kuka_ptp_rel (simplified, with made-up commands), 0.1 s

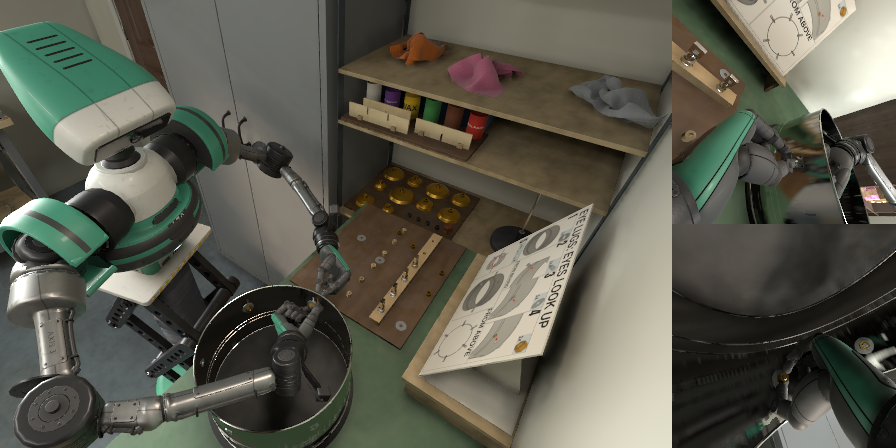R joints 75 49 -88 90 147 -66 142, 451 -27 117, 15 99 0, -72 11 -69, 7, tips 18 31 107, 19 61 109, 6 44 63, -10 41 56, -22 42 51. L joints 32 51 -51 107 120 -20 37, 461 13 117, -16 -99 1, -94 15 30, 0, tips 15 -38 124, 17 -53 126, 6 -45 63, -10 -43 56, -22 -42 51. Torso joints 345. Base. Camera 664 -486 833, -24 70 -68, 95 32 0

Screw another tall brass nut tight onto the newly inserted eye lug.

R: PTP_REL {A1 0.31, A2 1.33, A3 0.01, A4 2.86, A5 -3.55, A6 3.31, A7 -1.64}
R: GRIP(10.5)
R: SET_middle({middle_x 0.0, middle_y -1.0, middle_z 2.7})
R: SET_ring({ring_x 0.0, ring_y -0.5, ring_z 2.6})
R: SET_little({little_x 0.0, little_y -0.6, little_z 2.1})
L: PTP_REL {A1 6.56, A2 0.81, A3 -5.06, A4 -0.21, A5 -2.89, A6 -4.31, A7 13.52}
